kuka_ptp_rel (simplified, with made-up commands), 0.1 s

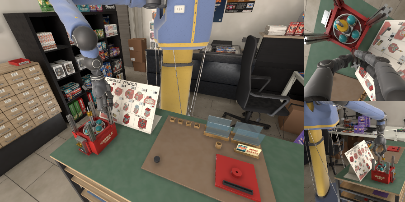R joints 97 63 -121 107 -66 -3 -46, 649 -482 209, -3 1 -100, -100 4 3, 6, tips 0 -15 176, 15 9 176, -15 19 178. Torso joints 933. Base. Camera 1244 -208 650, -84 -4 -55, -3 100 -2

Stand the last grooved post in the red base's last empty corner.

PTP_REL {A1 -0.20, A2 -0.07, A3 -0.01, A4 -0.10, A5 0.17, A6 -0.09, A7 -0.04}
GRIP(0.0)
